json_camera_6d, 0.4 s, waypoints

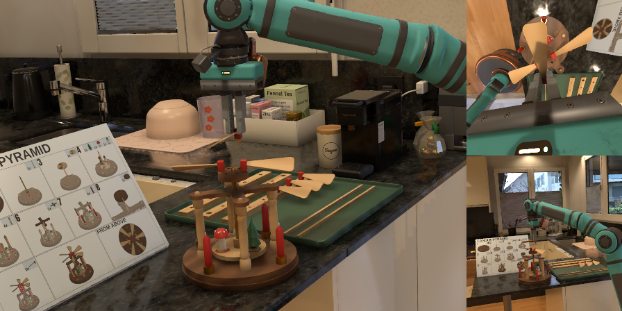R 4 -54 1324, 7 96 26, -91 -4 41, 11. Camera 1469, -8 -97 -25
{"arm": {"position": [0.004, -0.054, 1.324], "rotation": [-0.404, 0.265, -0.876, -0.912, -0.042, 0.408], "gripper": 0.011}}

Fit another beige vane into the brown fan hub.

{"arm": {"position": [-0.024, -0.010, 1.301], "rotation": [-0.576, 0.266, -0.773, -0.813, -0.086, 0.576], "gripper": 0.009}}
